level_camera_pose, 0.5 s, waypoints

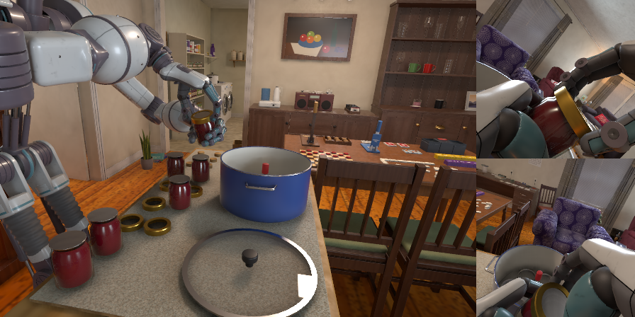R -106 151 869, 20 96 20, 93 -12 -34, 63, tips 18 15 153, 34 98 154, 9 99 155. L -105 223 846, -25 26 -93, -95 12 29, 26, tips 22 -30 152, 33 -85 153, 9 -69 153. Base. Camera 442, 1 32 95, 100 -4 0
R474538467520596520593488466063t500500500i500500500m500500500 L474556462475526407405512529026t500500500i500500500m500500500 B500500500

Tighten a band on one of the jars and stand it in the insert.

R474537467519596519593488464048t511534494i498484498m500484496 L474556462477526406405512527028t501500500i500499500m500499500
